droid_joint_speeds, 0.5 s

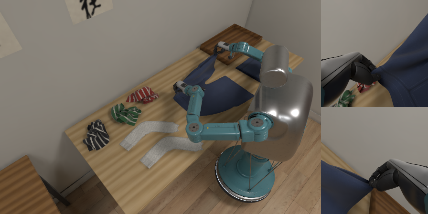R joints 36 59 -7 131 25 -84 50, 553 -382 182, 41 -13 -90, 86 -26 43, 0, tips 16 46 123, 22 57 126, 4 52 124. L joints 86 28 -82 101 19 -61 69, 650 34 97, 41 -12 -91, -87 26 -42, 0, tips 19 -43 123, 21 -60 126, 4 -53 124. Torso joints 190. Base. Camera 183 984 1223, 34 -53 -78, -85 -52 -2

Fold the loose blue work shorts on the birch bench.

[-0.31, 0.12, 0.24, 0.36, -0.08, -0.05, 0.20, 1.00, 0.000, 0.000, 0.000, 0.000, 0.000, 0.000, 0.000, 0.000, 0.000, -0.07, 0.10, -0.03, 0.21, -0.26, -0.04, 0.17, 1.00, 0.000, 0.000, 0.000, 0.000, 0.000, 0.000, 0.000, 0.000, 0.000, -0.001, 0.000, 0.000, 0.000]
